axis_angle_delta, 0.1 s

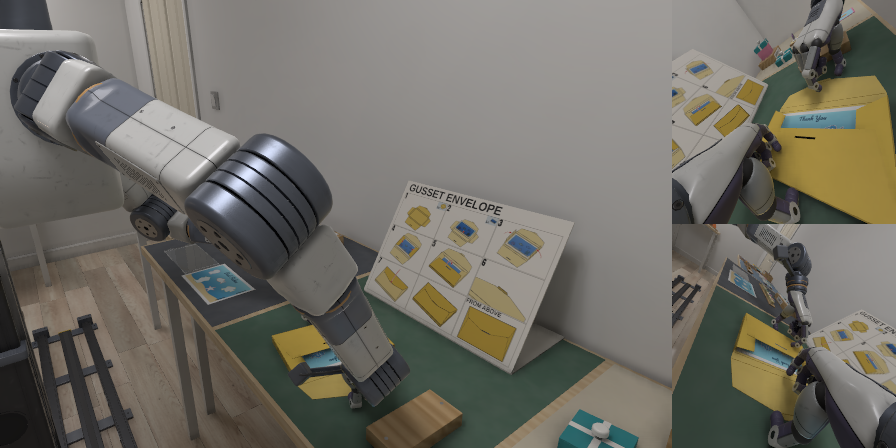R 394 -354 13, 17 29 -94, 47 82 34, 36, tips 15 12 112, 15 83 114, 6 44 75, -9 40 66, -21 39 60. L 467 -185 12, 5 -9 -99, -52 85 -10, 37, tips 15 -11 113, 15 -83 114, 6 -44 74, -10 -40 66, -21 -39 60. Base. Camera -2 -882 547, 54 77 -34, 81 -58 -2

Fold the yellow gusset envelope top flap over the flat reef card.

right position: 0.5 0.6 -0.1; rotation: 0.07 0.00 1.00 1.0; gripper: 3.9; thumb: 0.1 -0.3 0.2; index: 0.0 0.0 0.0; middle: 0.0 0.0 0.0; ring: 0.0 0.0 0.0; little: 0.0 0.0 0.0
left position: 0.1 0.0 -0.1; rotation: 0.76 0.64 0.14 0.1; gripper: 3.7; thumb: 0.0 0.0 0.0; index: 0.0 0.0 0.0; middle: 0.0 0.0 0.0; ring: 0.0 0.0 0.0; little: 0.0 0.0 0.1
